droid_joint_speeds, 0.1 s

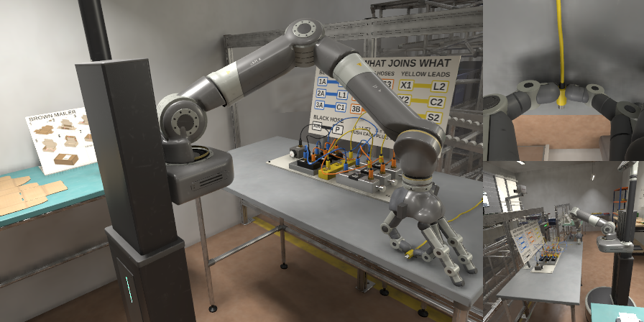R joints 19 63 -53 99 -102 -60 -170, 365 -483 5, 0 -3 -100, -6 -100 3, 5, tips 0 -17 157, 30 113 166, 0 11 159, -30 113 166. Torso joints 809. Base. Camera -375 -801 521, 58 75 -32, 77 -63 -8

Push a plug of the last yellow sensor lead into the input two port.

[-0.06, -0.04, -0.11, 0.03, 0.03, -0.11, 0.03, 1.00, 0.000, 0.000, 0.000, 0.000, -0.012, 0.007, 0.000, 0.000, 0.000, 0.000, -0.021, 0.015, -0.001, 0.000, 0.000, 0.00]
